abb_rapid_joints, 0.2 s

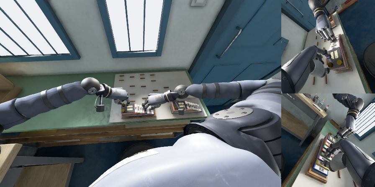R joints 27 80 -65 129 109 -19 -60, 336 -172 63, 12 32 -94, 31 89 34, 15, tips 15 32 124, 24 62 125, 6 62 125, -10 40 66, -21 39 59. L joints 77 29 -93 110 85 -49 -15, 405 -38 103, 0 0 -100, 5 100 0, 3, tips 2 -34 123, 27 -60 124, 7 -45 70, -10 -41 62, -21 -40 56. Torso joints 697. Base. Head -23 55. Camera 115 -29 598, 53 -22 -82, -39 -92 0
T_ROB_R: MoveAbsJ [26.9,80.4,-64.9,129.0,109.1,-18.9,-60.1], vmax, fine, tool0;
T_ROB_R: g_MoveTo 14.9;
T_ROB_R: Set_thumb [15.1,31.8,123.8];
T_ROB_R: Set_index [23.5,61.7,124.8];
T_ROB_R: Set_middle [6.3,61.7,125.2];
T_ROB_R: Set_ring [-9.9,40.3,65.7];
T_ROB_R: Set_little [-21.4,39.3,59.3];
T_ROB_L: MoveAbsJ [76.7,29.1,-92.8,109.7,84.8,-49.2,-15.1], vmax, fine, tool0;
T_ROB_L: g_MoveTo 3.0;
T_ROB_L: Set_thumb [2.4,-34.2,123.1];
T_ROB_L: Set_index [27.2,-59.7,124.0];
T_ROB_L: Set_middle [7.0,-44.7,69.7];
T_ROB_L: Set_ring [-9.8,-41.4,62.0];
T_ROB_L: Set_little [-21.3,-40.4,55.8];
Set_torso [697.1];
Set_base [0.0,0.0,0.0];
Set_head [-22.9,54.9];

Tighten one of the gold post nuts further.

T_ROB_R: MoveAbsJ [27.2,79.9,-65.3,128.5,107.8,-19.5,-58.9], vmax, fine, tool0;
T_ROB_R: g_MoveTo 17.5;
T_ROB_R: Set_thumb [14.6,31.4,124.6];
T_ROB_R: Set_index [23.6,61.8,124.8];
T_ROB_R: Set_middle [7.1,66.1,127.6];
T_ROB_R: Set_ring [-10.2,40.4,65.7];
T_ROB_R: Set_little [-21.0,39.4,59.3];
T_ROB_L: MoveAbsJ [76.8,29.2,-92.6,109.7,85.1,-49.3,-15.2], vmax, fine, tool0;
T_ROB_L: g_MoveTo 11.4;
T_ROB_L: Set_thumb [14.7,-28.1,123.1];
T_ROB_L: Set_index [15.9,-64.8,124.0];
T_ROB_L: Set_middle [7.0,-44.8,69.0];
T_ROB_L: Set_ring [-9.8,-41.4,62.1];
T_ROB_L: Set_little [-20.6,-40.5,54.9];
Set_base [0.1,0.1,0.0];
